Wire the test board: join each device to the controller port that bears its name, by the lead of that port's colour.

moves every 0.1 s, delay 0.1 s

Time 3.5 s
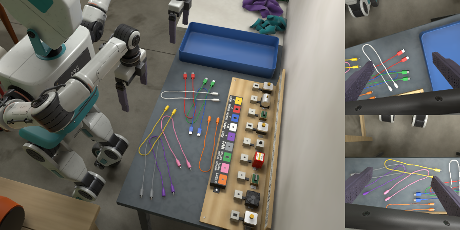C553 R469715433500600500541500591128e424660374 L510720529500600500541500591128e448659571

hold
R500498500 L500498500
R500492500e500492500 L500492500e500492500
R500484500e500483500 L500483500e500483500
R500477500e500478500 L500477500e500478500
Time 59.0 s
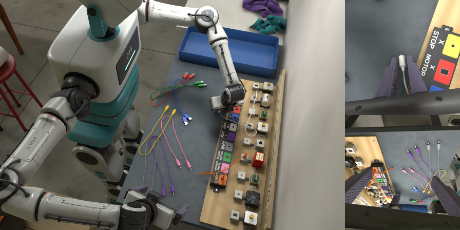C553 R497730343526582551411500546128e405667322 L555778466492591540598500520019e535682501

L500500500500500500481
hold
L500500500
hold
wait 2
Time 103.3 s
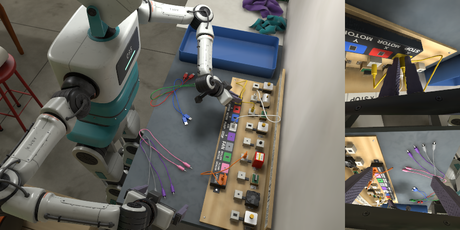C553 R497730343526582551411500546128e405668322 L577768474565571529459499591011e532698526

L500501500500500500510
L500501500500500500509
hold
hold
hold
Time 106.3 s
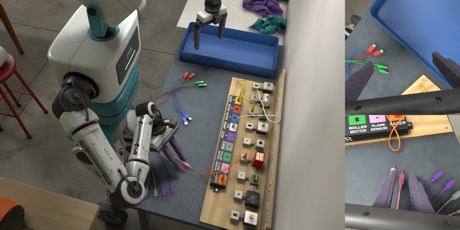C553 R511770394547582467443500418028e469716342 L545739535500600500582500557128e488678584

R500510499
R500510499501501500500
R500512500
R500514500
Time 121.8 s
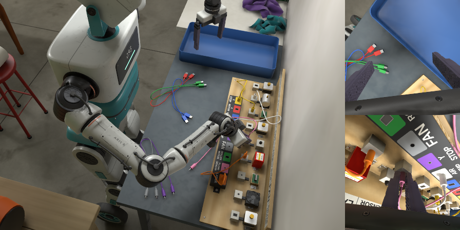C553 R580769422555580524459501591012e487708356 L544739535500600500582500557128e488678584

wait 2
R493518497
R496511498499500503500
R499503500499500502500
R499502500
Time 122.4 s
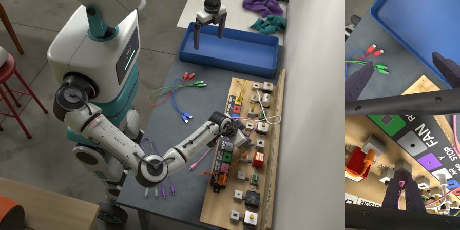C553 R580769422556579525459501591012e486708355 L544739535500600500582500557128e488678584

R499502500500500501500
hold
hold
R499501500500500501510
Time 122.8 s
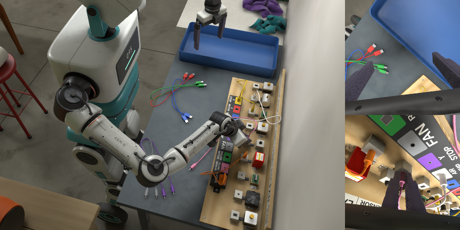C553 R580769422555580524459500591012e487708356 L545739535500600500582500557128e488678584

R499501500500500501509
hold
hold
hold
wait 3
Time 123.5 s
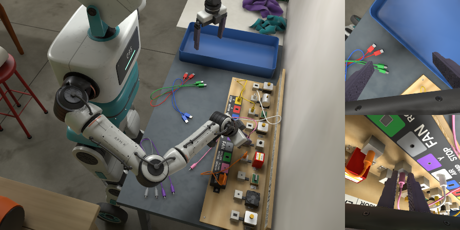C553 R579770422554580524459500591021e487708356 L545739535500600500582500557128e488678584

hold
R498493499
R495485497
R492470496499500502500e501482491
R489458495497499506507e506471493
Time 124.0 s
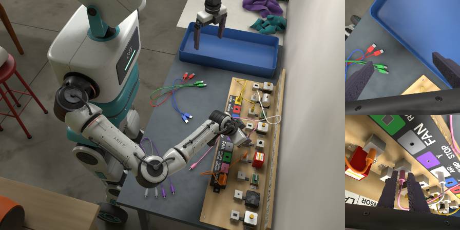C553 R578767421554580524459500591021e486707354 L545739535500600500582500557128e488678584

R483453492493497513500
R474456488490494521500
R459471482486492527500
R445489476483492531500
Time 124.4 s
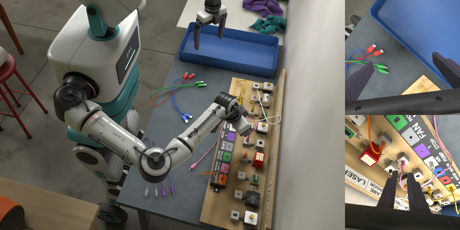C553 R570747417537591518455501589027e491692354 L545739535500600500582500557128e488678584

R439498473481492533500
R439500473479491533500e513482522
R439502473478491533500e513479524
R442505474478492531500e512478527
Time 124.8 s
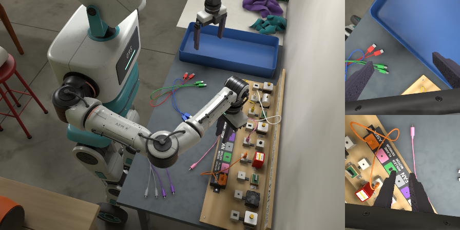C553 R545745406491599493443501582028e496682361 L545739535500600500582500557128e488679584

R453521478479492527500e514487535
R466539484481493524500e515503546
R483545492485496518500e513517551
R496544497490497511500e508531546
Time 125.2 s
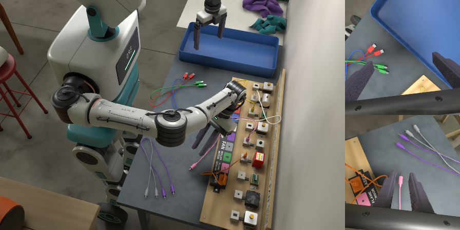C553 R524754397454580461434499575028e502678376 L544739535500600500582500557128e488678584

R500535500495498505500e502529529
R500522500
R500510500
hold
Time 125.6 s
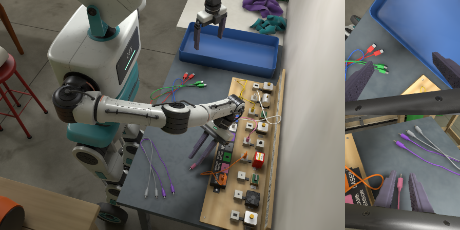C553 R523769396447570452432499573028e504689389 L545739535500600500582500557128e488678584

R501501500
hold
R500500500
R499501500
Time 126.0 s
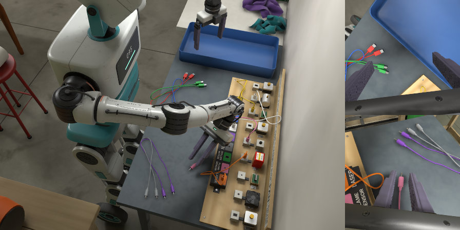C553 R523770396448571452432499573028e504689389 L545739535500600500582500557128e488678584

R499508500500499500500
R499515499
R499517500499499499500
R499516500499499499490
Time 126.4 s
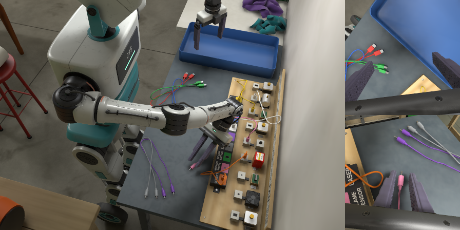C553 R523773396448571452431499573028e503691390 L545739535500600500582500557128e488678584

R500511500
R500506500501500500472
hold
hold
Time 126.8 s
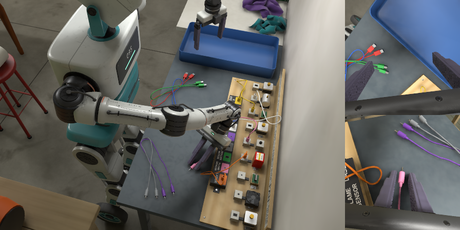C553 R523778396449571451431500572016e503695392 L545739535500600500582500557128e488678584

hold
R500500500
R500493500501500499500
R500483499503500497500
R500472499507500492500e500462464
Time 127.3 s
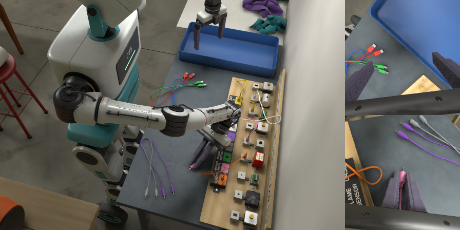C553 R523777396450571451431500572012e503694390 L545739535500600500582500557128e488678584

R499463500511500489500e495452452
R500456499516499485500e484450441
R504450498521499481500e470449432
R512450497525499476500
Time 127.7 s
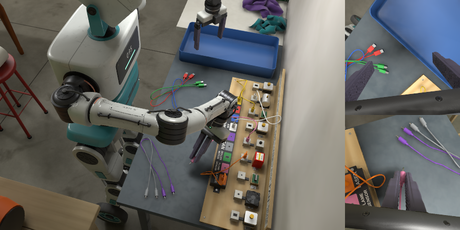C553 R523762396465586463429501571012e500674370 L545739535500600500582500557128e488678584

R529460496530498472500
R544475495533497470500
R553489493534497469500
R551504493533497470500
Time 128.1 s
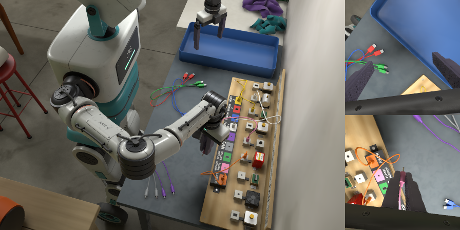C553 R535744394505600505427500569012e478665339 L544739535500600500582500557128e488678584

R540525493531498472500e455547470 Le500500499
R527540492525499477500e465546482
R513540493516500485500e478537492
R503532496507500492500
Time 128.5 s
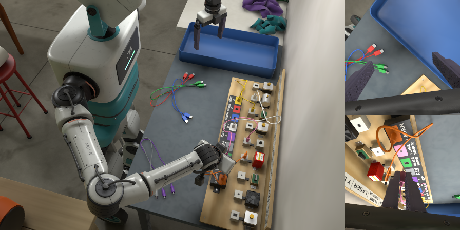C553 R552753391541577548425499566012e459684325 L545739535500600500582500557128e488678584

R499520500502500497500
R499511500
hold
hold
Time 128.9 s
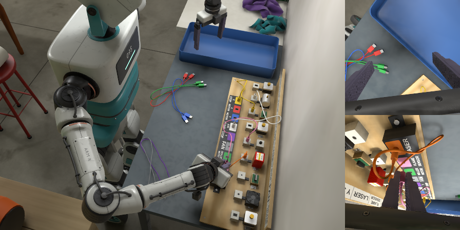C553 R553762390547571553425501566012e456691325 L545739535500600500582500557128e488678584

hold
hold
R500504501501500500500
R500507502
R500507501
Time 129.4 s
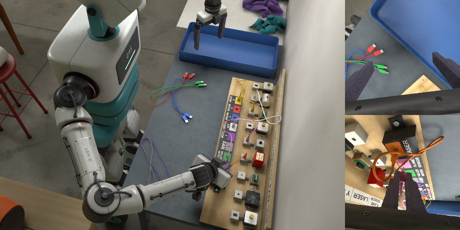C553 R553764390547571553425500566012e457692325 L545739535500600500582500557128e488678584

R500507500
R499507499
R499510499
R499509500
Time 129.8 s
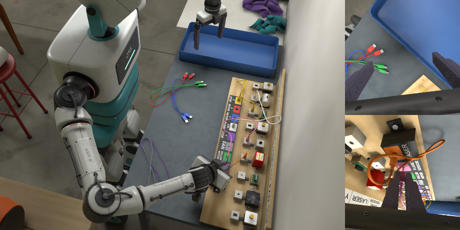C553 R553765390547570553425500566012e456693325 L544739535500600500582500557128e488678584

hold
hold
hold
R499507500499500502500
R498511499
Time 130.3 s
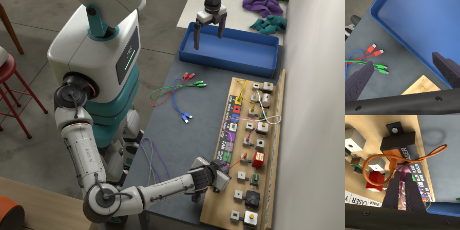C553 R553767390547570553425501566012e456694326 L544739535500600500582500557128e488678584

R497515498499500502500
R496518497
R496521496498500503500
R495522496498500504500
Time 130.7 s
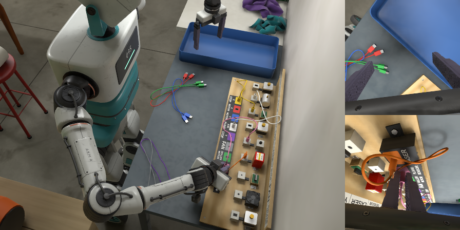C553 R553768390547570553425501566012e457694326 L544739535500600500582499557128e488678584

R495521496
hold
R495521495
R495520496
R497512498499500503500
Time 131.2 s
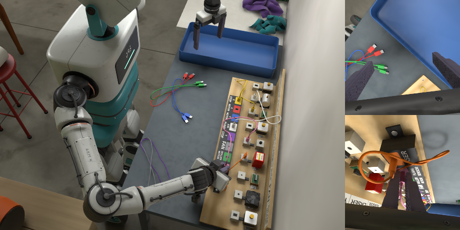C553 R553768390548570553425502566012e457695326 L544739536500600500582499557128e488678584

R499504501501500502500
R500502501
hold
hold
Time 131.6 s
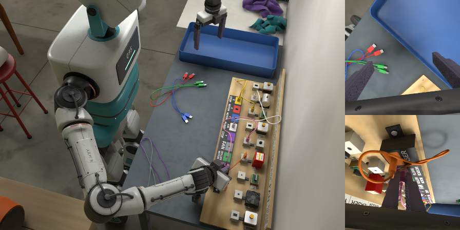C553 R553768390547571553425500566012e457695326 L545739535500600500582500557128e488678584

hold
R500502501501500500510
hold
hold
hold
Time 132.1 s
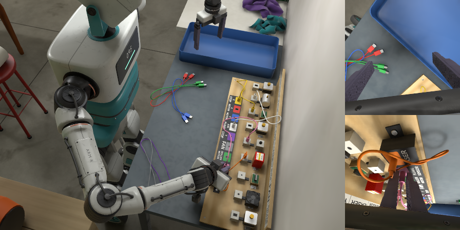C553 R553768390547571553425501566021e457695326 L544739535500600500582500557128e488678584

R498499498
R496492495e494493496
R494478492499499501500e492485494
R493460489497498503500e491478493
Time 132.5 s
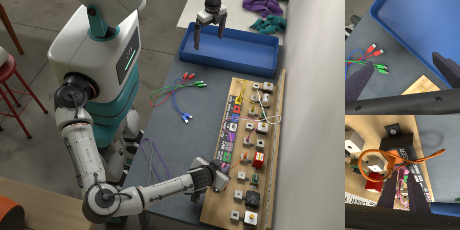C553 R552765389546571553425500566022e456693325 L545739535500600500582500557128e488678584

R484453497493495507495e496472495
R471455507488490510500e502468498
R456469515482487513500
R443486520477485515500
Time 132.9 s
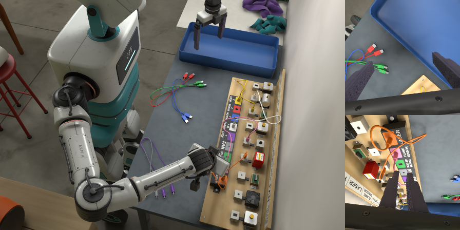C553 R539745391529585544417500555017e455678323 L545739535500600500582500557128e488678584

R437497521474484515500
R437501521473484514500e533473519
R438504521472484512500e542473528
R439509520472484510500e549477538
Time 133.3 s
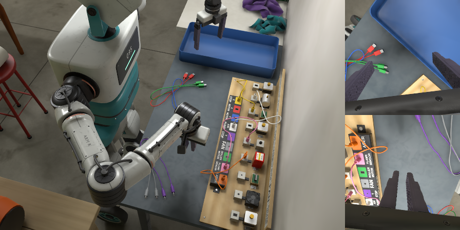C553 R515744399507599515407501537017e464670328 L545739535500600500582500557128e488678584

R444520518473484508500e555486550
R452535515475486507500
R460544513479489505500
R467545511485491503500
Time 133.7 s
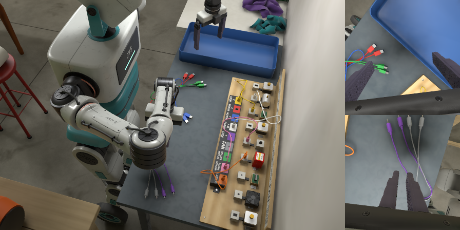C553 R492756406497597474401500515017e487665349 L545739535500600501582500557128e488678584

R475537509491494501500
R483525506
R491514503
hold
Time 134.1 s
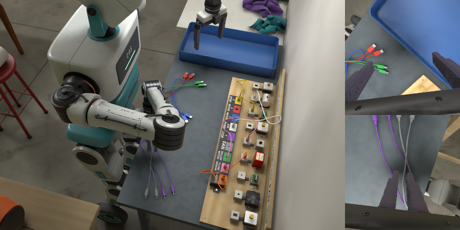C553 R482770410498593463400501508017e499676368 L545739535500600500582500557128e488678584

R499501501
hold
hold
R500508500500499501500
R500515500
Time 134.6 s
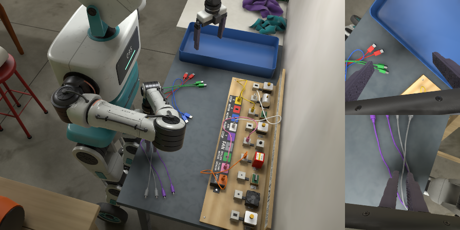C553 R482771410497593463400500508017e499677368 L545739535500600500582500557128e488678584

R500517499
R499516499499500500495
R499512500
R500506501500500500483
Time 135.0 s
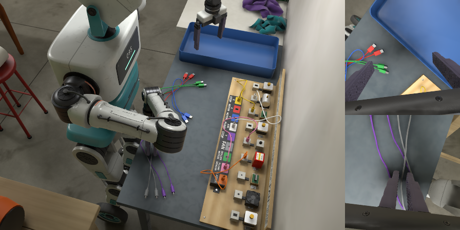C553 R481779410497592462400499507017e500682370 L545739535500600500582500557128e488678584

R501502500
hold
hold
R498500500
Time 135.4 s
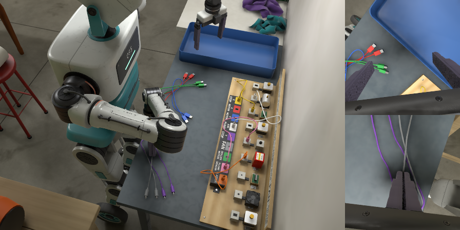C553 R482779410497593462400500507002e500683370 L545739535500600500582500557128e488678584

R498494501
R499483503e501487501
R501466506e500476501
R502450508e498468499
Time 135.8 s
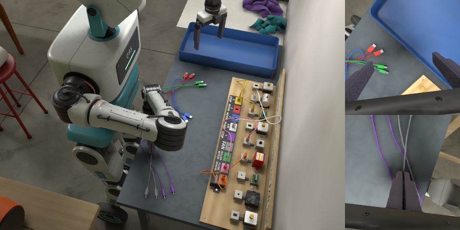C553 R482774411497593462400500507002e500680370 L545739535500600500582500557128e488678584

R502439508499500501500e496463500
R503433507497500501500
R503431507
R503431506498501500500e487456502
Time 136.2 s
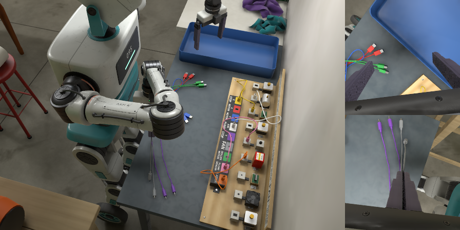C553 R483746414497592461400500507002e499664370 L545739535500600500582500557128e488678584

R503431506499503500500e480448501
R503431506501507499500e472445497
R503435506507515497500e465452485
R503439507512522495500e464467473
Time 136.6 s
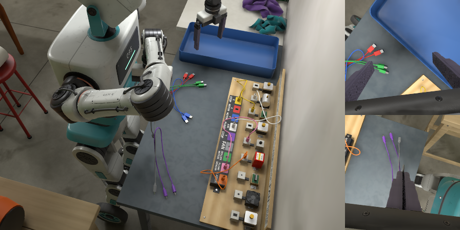C553 R484716417496593463401502515002e490642369 L545739535500600500582500557128e488678584

R503441506515526494500e464479470
R504443506516527493500e465484472
R503448506515525494500e469487477
R502455505513522495500e473490483
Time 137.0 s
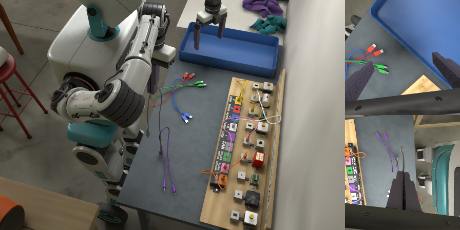C553 R486690420496599487415503552002e474631357 L545739535500600500582500557128e488678584

R502467503509516496500
R502480502505510497500
R501491501
R501498500501501500500
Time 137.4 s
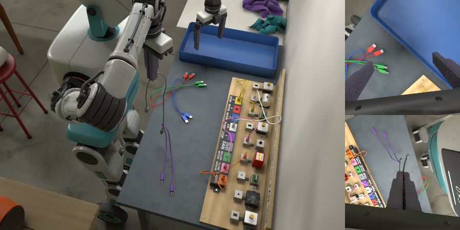C553 R486677421500600500428500569002e465628352 L545739535500600500582500557128e488678584

hold
hold
hold
hold
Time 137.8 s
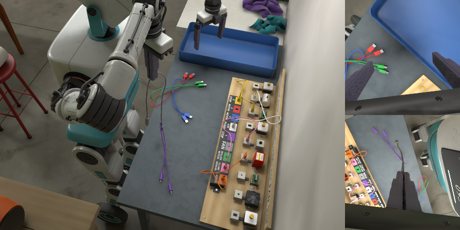C553 R487677421500600501428499569002e464628351 L545739535500600500582500557128e488678584

hold
hold
hold
hold
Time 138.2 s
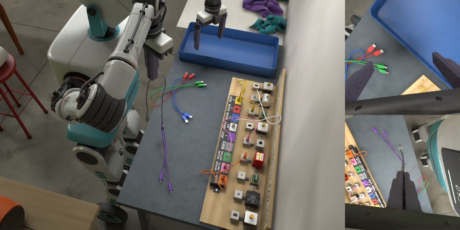C553 R487677421500600501428499569002e464628351 L545739535500600500582500557128e488678584

hold
hold
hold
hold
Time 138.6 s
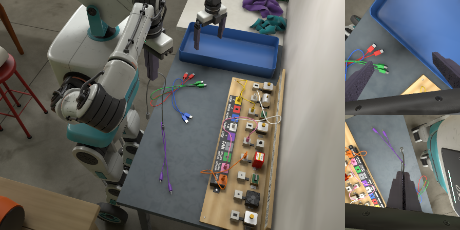C553 R487677421500600501428499569002e464628351 L545739535500600500582500557128e488678584

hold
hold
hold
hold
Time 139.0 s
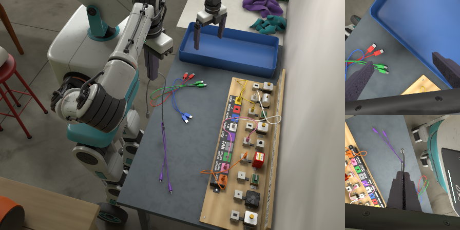C553 R487677421500600501428499569002e464628351 L545739535500600500582500557128e488678584

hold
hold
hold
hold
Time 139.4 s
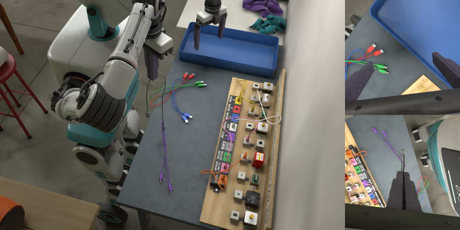C553 R487677421500600501428499569002e464628351 L545739535500600500582500557128e488678584

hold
R504498499
R510497497
R519495495
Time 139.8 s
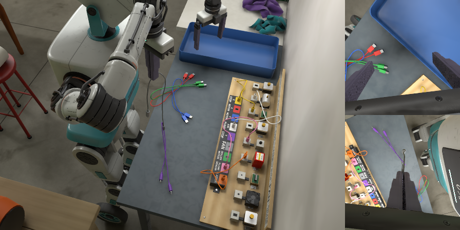C553 R488677421500600501428499569002e465628352 L545739535500600500582500557128e488678584

R528491493
R535489490
R540488488e510501508
R537489489e509499510
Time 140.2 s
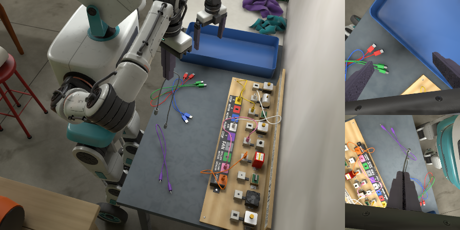C553 R503672417499600501428498569002e470630354 L545739535500600500582500557128e488678584

R531490491e505496510
R522493494e500494509
R513495496e498494506
hold
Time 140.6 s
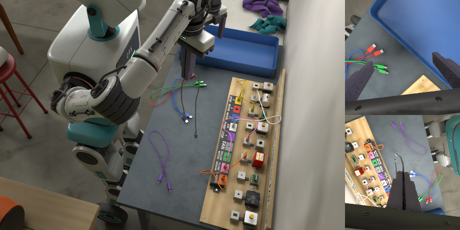C553 R513669414499600501428499569002e471629357 L545739535500600500582500557128e488678584

R501499500
hold
R500500500
hold
